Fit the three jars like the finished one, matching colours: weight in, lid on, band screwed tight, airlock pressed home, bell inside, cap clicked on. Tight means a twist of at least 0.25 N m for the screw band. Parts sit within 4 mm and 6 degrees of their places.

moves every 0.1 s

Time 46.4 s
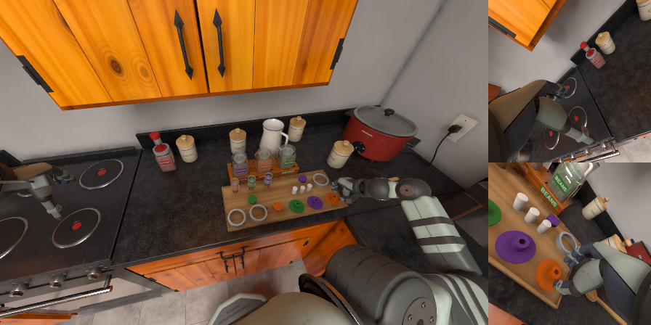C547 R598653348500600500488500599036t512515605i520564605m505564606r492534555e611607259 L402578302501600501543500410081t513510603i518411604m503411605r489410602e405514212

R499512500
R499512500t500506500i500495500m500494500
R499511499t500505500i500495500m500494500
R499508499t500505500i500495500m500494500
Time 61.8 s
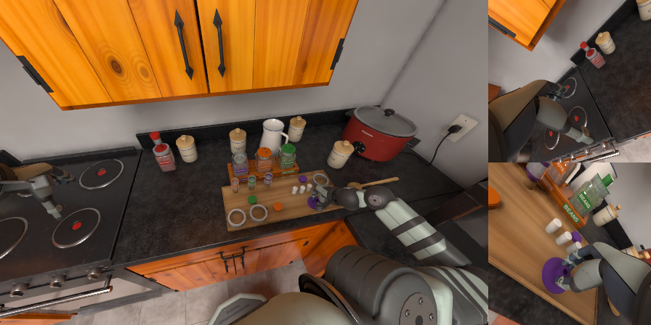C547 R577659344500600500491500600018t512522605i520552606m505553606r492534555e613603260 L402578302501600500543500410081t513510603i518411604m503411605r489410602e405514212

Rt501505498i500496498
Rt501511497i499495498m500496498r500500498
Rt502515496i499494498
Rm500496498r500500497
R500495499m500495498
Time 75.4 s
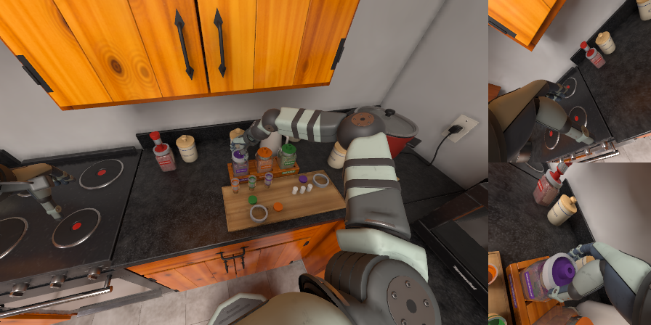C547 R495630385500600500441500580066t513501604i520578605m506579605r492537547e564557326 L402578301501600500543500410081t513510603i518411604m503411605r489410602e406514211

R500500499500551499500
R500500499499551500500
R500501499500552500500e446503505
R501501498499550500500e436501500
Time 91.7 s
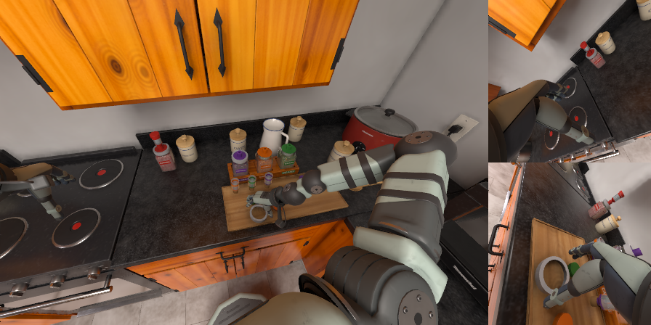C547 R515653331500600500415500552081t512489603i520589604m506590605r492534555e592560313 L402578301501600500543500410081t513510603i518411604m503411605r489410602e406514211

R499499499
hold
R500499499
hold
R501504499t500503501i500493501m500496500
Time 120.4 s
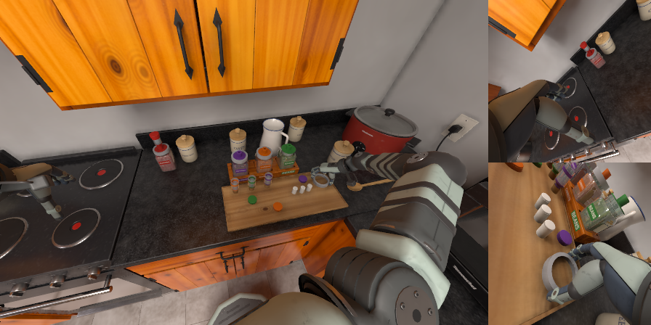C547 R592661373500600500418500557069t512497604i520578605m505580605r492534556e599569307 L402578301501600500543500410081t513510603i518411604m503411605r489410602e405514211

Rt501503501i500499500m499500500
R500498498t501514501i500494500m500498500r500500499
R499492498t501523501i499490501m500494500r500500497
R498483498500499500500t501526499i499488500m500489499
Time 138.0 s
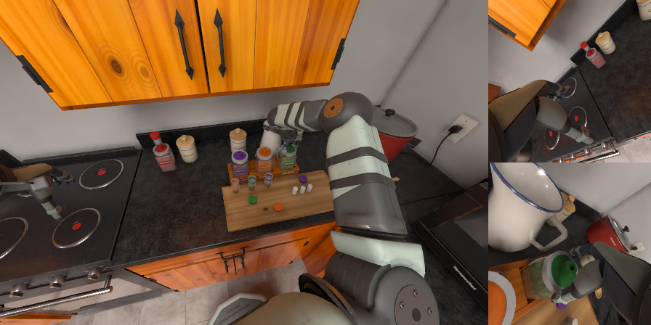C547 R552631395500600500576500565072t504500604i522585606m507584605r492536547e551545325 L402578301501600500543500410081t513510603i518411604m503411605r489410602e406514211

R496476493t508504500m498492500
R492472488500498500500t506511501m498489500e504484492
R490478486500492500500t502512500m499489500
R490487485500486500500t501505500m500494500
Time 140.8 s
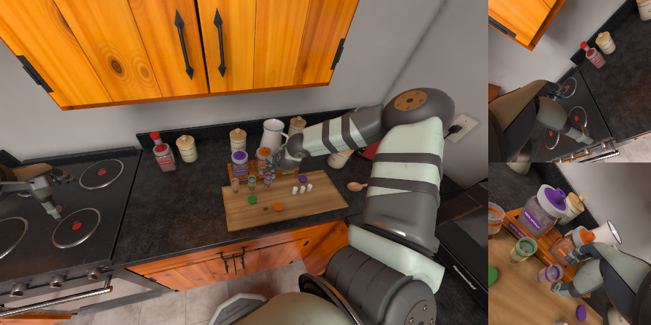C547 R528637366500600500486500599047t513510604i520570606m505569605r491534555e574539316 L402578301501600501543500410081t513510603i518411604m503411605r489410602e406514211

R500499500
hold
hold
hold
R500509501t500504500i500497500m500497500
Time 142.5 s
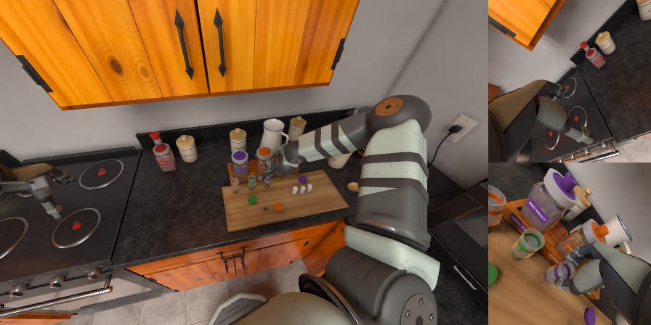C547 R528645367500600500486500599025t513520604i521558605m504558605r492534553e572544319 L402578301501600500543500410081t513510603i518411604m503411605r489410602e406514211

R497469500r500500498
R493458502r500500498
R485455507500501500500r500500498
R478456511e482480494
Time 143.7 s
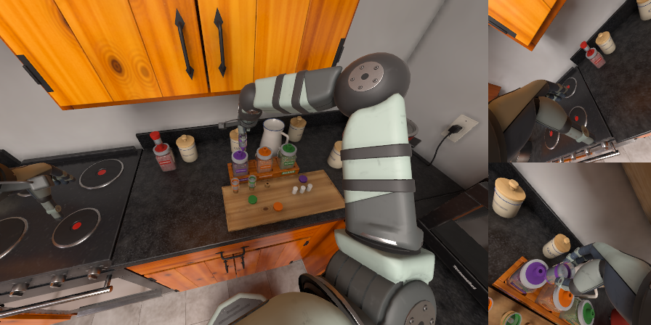C547 R498605384501600500490500600025t513520604i519558605m504558605r491535548e546527314 L402578301501600501543500410081t513510603i518411604m503411605r489410602e406514211

R494504504501501501500
hold
hold
hold
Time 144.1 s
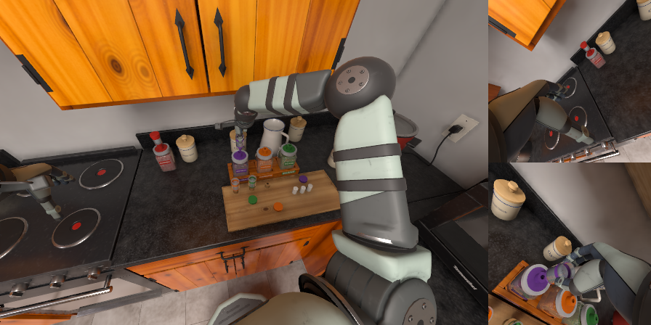C547 R496606385500600500491500600025t513520604i519558605m504558605r491536548e544528315 L402578301501600500543500410081t513510603i518411604m503411605r489410602e406514210

R500499499
hold
R499502500
R499507500
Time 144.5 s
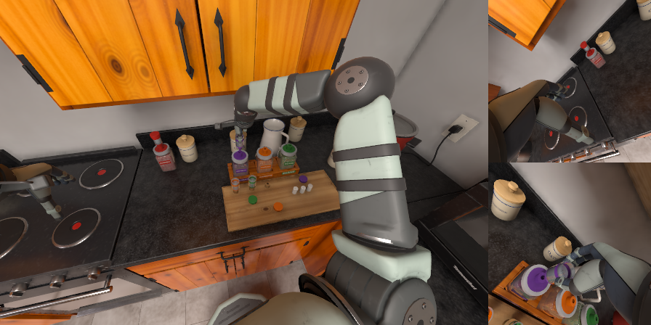C547 R496606385500600500491500600025t513520604i519558605m504558605r491536548e543528315 L402578301501600500543500410081t513510603i518411604m503411605r489410602e406514211

R499510500
R500511500
R500508499
hold
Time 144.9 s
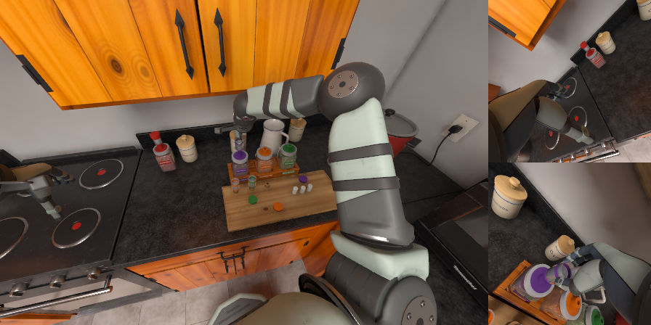C547 R495611385500600500491500600025t513520604i519558605m504558605r491536548e542530317 L402578301501600500543500410081t513510603i518411604m503411605r489410602e406514211

hold
R501500499
hold
hold
R501499499
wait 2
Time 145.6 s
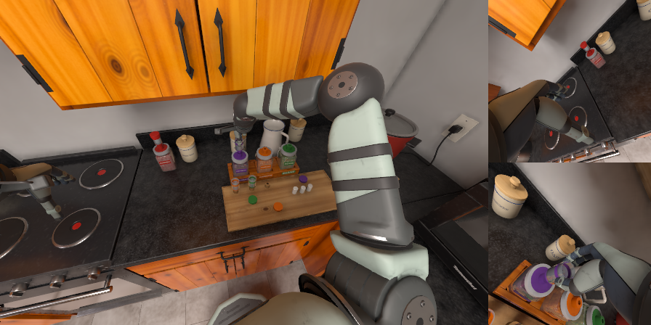C547 R495611385500600500491500600025t513520604i519558605m504558605r491536548e542530317 L402578301501600501543500410081t513510603i518411604m503411605r489410602e406514211

R502504499
R502509499
R502513499
R503514499
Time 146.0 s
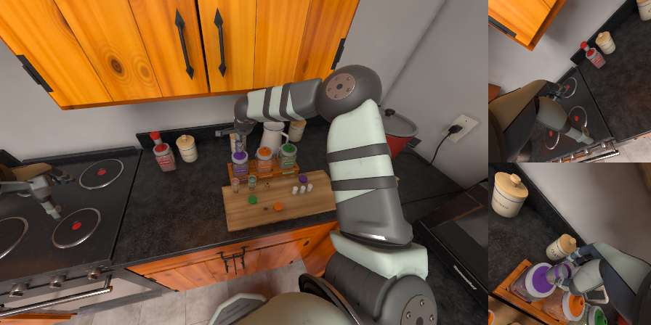C547 R495613386499600501491499600025t512520604i519558605m504557605r491536548e542532318 L402578301501600501543500410081t513510603i518411604m503411605r489410602e406514211

R503518499
R503521499
R503521500
hold
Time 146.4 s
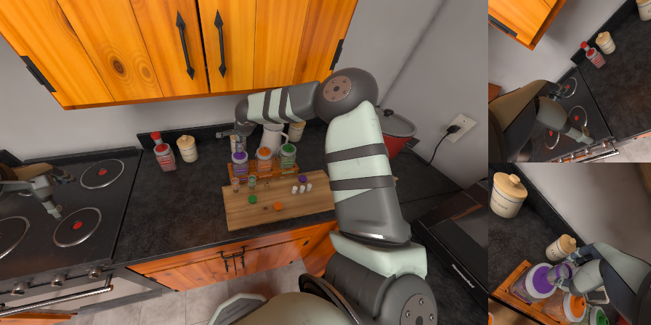C546 R495615388499600503491497600025t513519604i519556605m503556603r491536548e542533321 L402578302501600501543500410081t513510603i518411604m503411605r489410602e406514213

Rt505540481i498480493m501482493r500501499
hold
R503518498
R502510498
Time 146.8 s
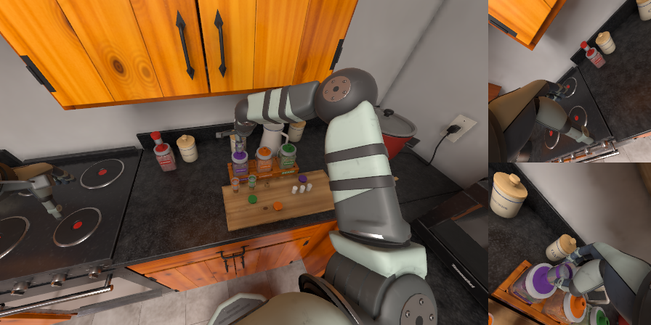C546 R495614387499600503491497600025t513519604i519556604m505557604r491537547e542533320 L402578302501600501543500410081t513510603i518411604m503411605r489410602e406514213

R501502498
R501499498
R500497498
R500497497
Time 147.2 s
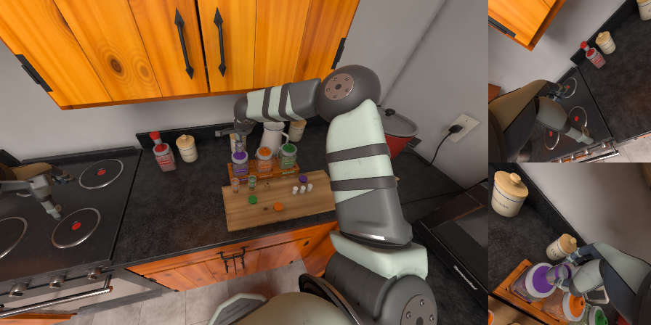C547 R495613386500600501491499600025t513519604i519556605m505557604r491537547e542531317 L402578301501600500543500410081t513510603i518411604m503411605r489410602e406514211

hold
R500497498
hold
Rt503532488i499484495m499485494
Rt501511498i500494499m500495499
Rt500499500i499500500m501500500
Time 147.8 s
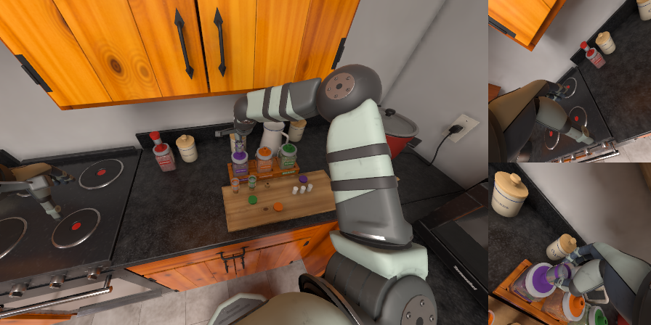C547 R495613385500600501491499600026t513519604i521557605m504557605r491537547e542531317 L402578301501600500543500410081t513510603i518411604m503411605r489410602e406514210

Ri499501500m501501500
Ri499501500
Rt500500499i500501500m500501500
Rt500498500i500502500m500502500
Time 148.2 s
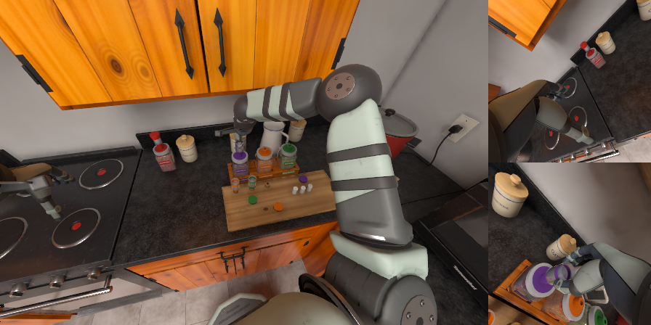C547 R495613385500600501491499600030t513517604i520559605m505560605r491537547e542531317 L402578301501600501543500410081t513510603i518411604m503411605r489410602e406514210

Rt500493500i500507500m500506500r500499502
Rt500496500m500507499r500499504
Rt500498500i500504500m500504500r500499504
R501499499r500499505
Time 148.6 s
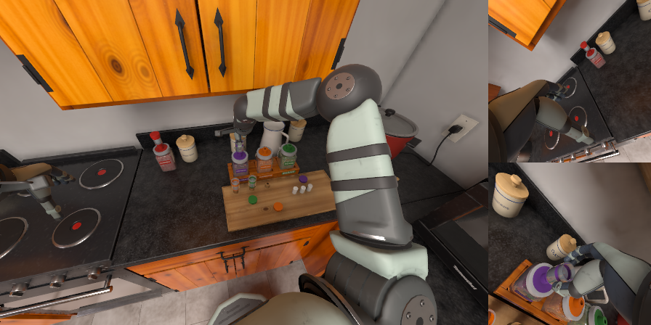C547 R495613385500600500491500600041t513512604i520565605m505566605r491535550e542531317 L402578301501600501543500410081t513510603i518411604m503411605r489410602e406514211

R501493499t500497500i500503500m500503500r500499504
R501484499500499500500t500497500m500502500r500499504
R501472497500497500500m500502500r500499503
R500465492500493500500
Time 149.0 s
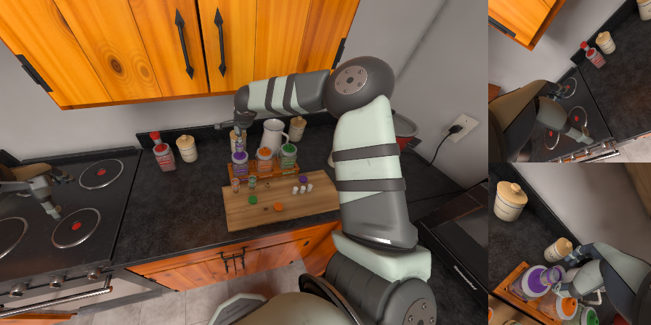C547 R495604385500600500488500599045t512510604i520568605m505568605r492534555e543528315 L402578301501600500543500410081t513510603i518411604m503411605r489410602e406514210

R498476477500489500500i500501500m500501500
R496493463500485500500e522490491
R495508457500483500500e522496495
R495517459500484500500e517500498
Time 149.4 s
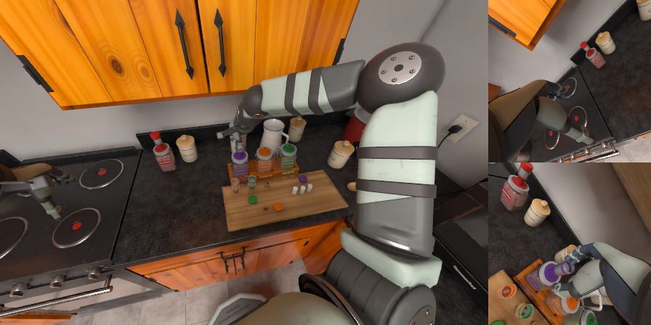C547 R493603369500600501465499594046t512510604i520569605m505569605r492534555e552523310 L402578301501600501543500410081t513510603i518411604m503411605r489410602e406514211

R495527465500487500500
R495535472500490500500
R497542482
R499545491
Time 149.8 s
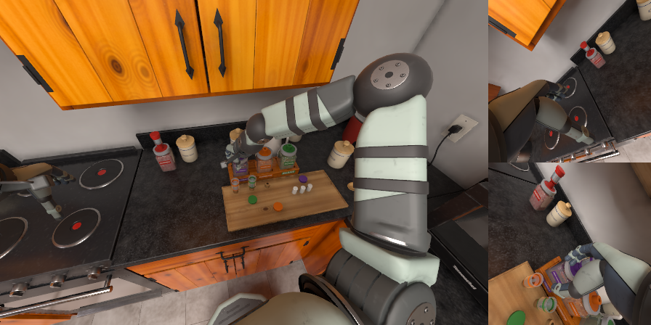C547 R491619359500600500455500589047t512510604i520569605m505569605r492534555e553527313 L402578301501600501543500410081t513510603i518411604m503411605r489410602e406514211

R500546497
R501542499
R502532499
R501519499
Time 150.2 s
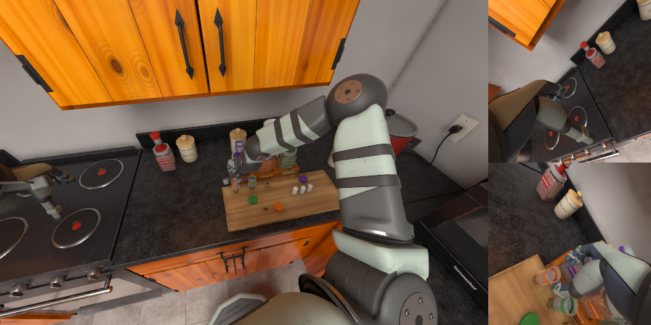C547 R491636359500600500455500589047t512510604i520569605m505569605r492534555e549536320 L402578301501600500543500410081t513510603i518411604m503411605r489410602e406514211

R500508499
hold
R501499499
hold
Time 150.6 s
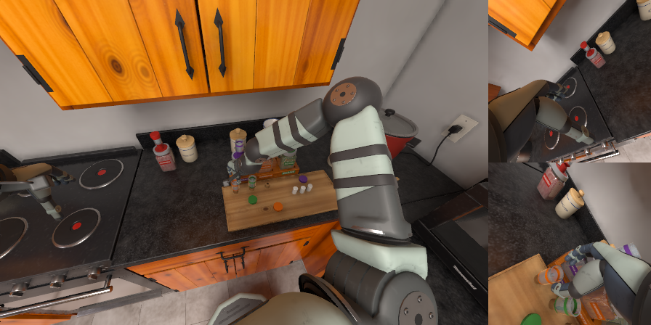C547 R491637359500600500455500589047t512510604i520569605m505569605r492534555e548537321 L402578301501600501543500410081t513510603i518411604m503411605r489410602e406514211

R501501499t500502500i500498500m500498500
R501509501t500506500i500495500m500495500e500510506
R501517502
R501518502i500495500m500495500
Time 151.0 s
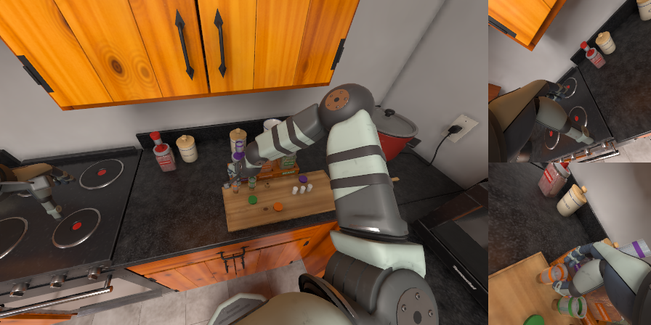C547 R491643360500600500455500589038t513514604i520564605m505565605r492534555e548541323 L402578301501600501543500410081t513510603i518411604m503411605r489410602e406514211

R500515500t500504500i500495500m500495500
R500509499i500495500m500495500
R501505499t500503500i500495500m500495500
Rt500503500i500495500m500495500
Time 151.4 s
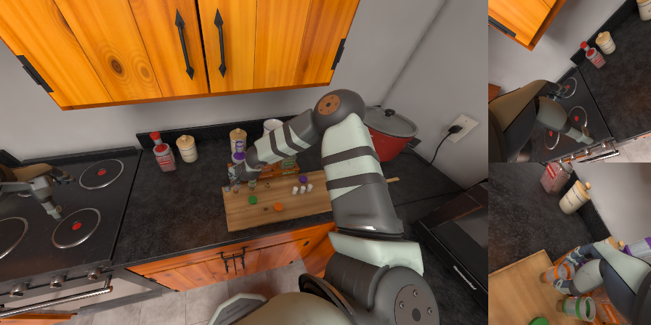C547 R491646360500600500455500589030t513517604i520559606m505559605r492534555e546544325 L402578301501600501543500410081t513510603i518411604m503411605r489410602e406514211

R501500499t500499500i500499500m500495500
Rt501508499i500496499m500497499
Rt502524493i499489496m500491496r500500498
R500499499t503531490i498486496m499489495
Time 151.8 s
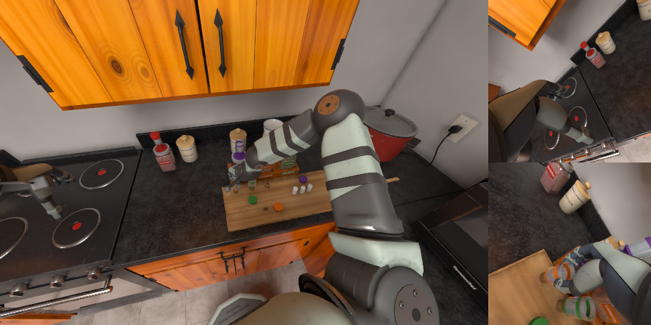C547 R491646360500600500455500589027t513518604i520558605m505558605r492534555e546544325 L402578301501600501543500410081t513510603i518411604m503411605r489410602e406514211

R500492499i498486496m499488495r500500497
R501482499500501500500t503530489i498484495m499486494
R501469498500504500500t503530489i498483495m500485494r500500498
R501457498500505500500t503530488r500500498
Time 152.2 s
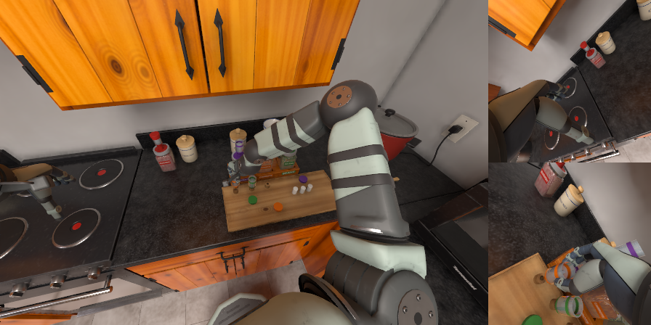C547 R491637359500600500458500591025t513519604i521557605m504557605r492534552e547539322 L402578301501600500543500410081t513510603i518411604m503411605r489410602e406514211

R501451498500505500500t503531488r500500498
R502450500500506500500t503532487i497483494m500485494r500500498
R506451505500506500500t503533487i497482494r500500498
R512456510500506500500t504533486m500484493r500501498e514484485
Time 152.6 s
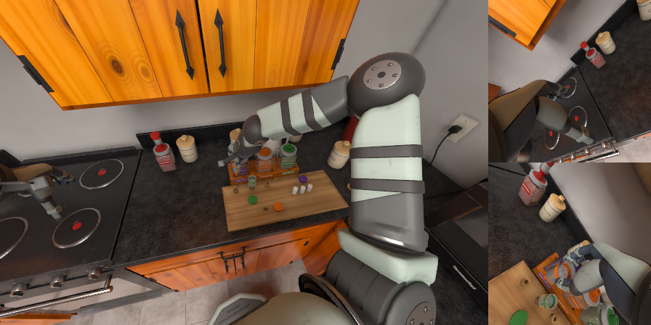C547 R493615361500600501466499594025t512520604i520557605m504557605r492534550e551526314 L402578301501600501543500410081t513510603i518411604m503411605r489410602e406514211

R520466517500505500500t504534486i497481494m501483493r500501498
R526478523500505500500t504535485i497481493
R528487525500505500500i497480492m500482492r500501499
R528493525500504500500t505536484r500501499
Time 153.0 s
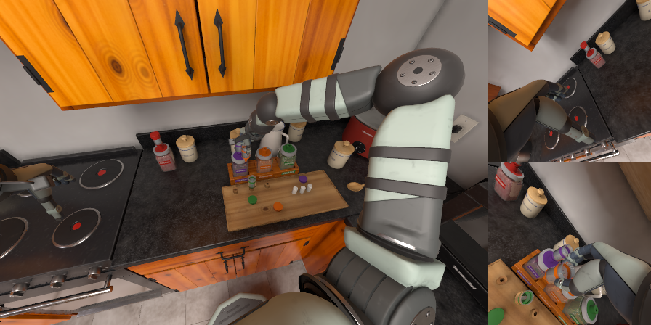C547 R504606371500600500473500596025t512519604i520557605m505557605r492535548e559524310 L402578301501600501543500410081t513510603i518411604m503411605r489410602e406514211

R531496528500504500500t505537483
R534497531500505500500t505538482r500501499
R536499531500506500500i498479492m500481491
R534500530500506500500
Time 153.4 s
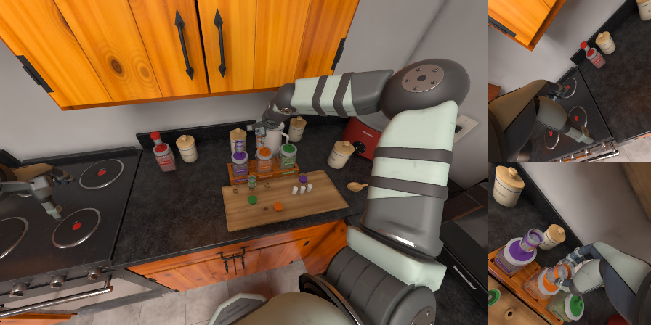C547 R519606385500600500481500598025t512520604i520557605m504557605r491536547e565528311 L402578301501600501543500410081t513510603i518411604m503411605r489410602e406514211

R525501522501504500500
R515501513501502499500
R507500505
R502499500500501500500
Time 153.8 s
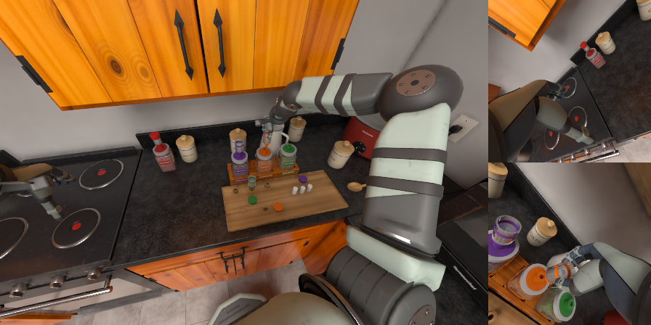C547 R525606391500600500484500599024t512520604i521557605m504557605r491536547e566530313 L402578301501600500543500410081t513510603i518411604m503411605r489410602e406514211

hold
hold
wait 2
R499499499
R499499498
